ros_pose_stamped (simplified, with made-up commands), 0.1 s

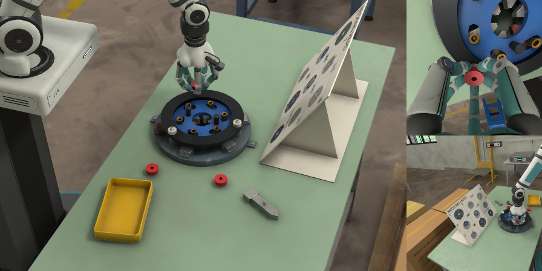R 445 235 893, 0 0 -100, -99 -11 0, 28, tips 0 -22 146, 21 -7 147, 13 18 145, -13 18 145, -22 -7 146. Base. Camera 963 -1196 2108, -24 69 -68, 95 31 -2
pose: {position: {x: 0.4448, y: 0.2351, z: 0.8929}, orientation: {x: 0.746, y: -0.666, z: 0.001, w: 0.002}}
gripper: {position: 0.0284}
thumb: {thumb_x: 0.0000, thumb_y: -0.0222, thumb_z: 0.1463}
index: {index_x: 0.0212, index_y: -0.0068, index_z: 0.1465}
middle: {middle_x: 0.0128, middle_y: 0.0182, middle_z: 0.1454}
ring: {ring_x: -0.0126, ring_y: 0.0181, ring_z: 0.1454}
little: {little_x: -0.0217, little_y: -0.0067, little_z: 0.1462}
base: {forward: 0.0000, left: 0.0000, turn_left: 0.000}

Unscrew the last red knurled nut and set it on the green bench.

pose: {position: {x: 0.4448, y: 0.2351, z: 0.8950}, orientation: {x: 0.819, y: -0.574, z: 0.000, w: 0.001}}
gripper: {position: 0.0139}
thumb: {thumb_x: 0.0000, thumb_y: -0.0160, thumb_z: 0.1434}
index: {index_x: 0.0111, index_y: -0.0041, index_z: 0.1420}
middle: {middle_x: 0.0086, middle_y: 0.0117, middle_z: 0.1421}
ring: {ring_x: -0.0085, ring_y: 0.0115, ring_z: 0.1421}
little: {little_x: -0.0107, little_y: -0.0046, little_z: 0.1412}
base: {forward: -0.0001, left: 0.0001, turn_left: 0.000}
